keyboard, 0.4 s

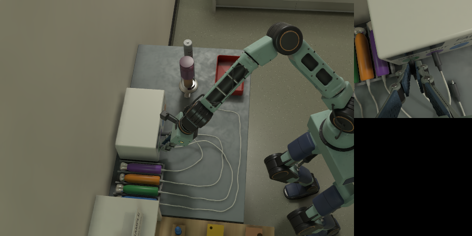R -137 1546 779, -45 89 8, 14 -1 99, 13. Camera 1612, -5 87 50, 100 6 0

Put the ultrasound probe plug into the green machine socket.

> a7 w1 j1 x13
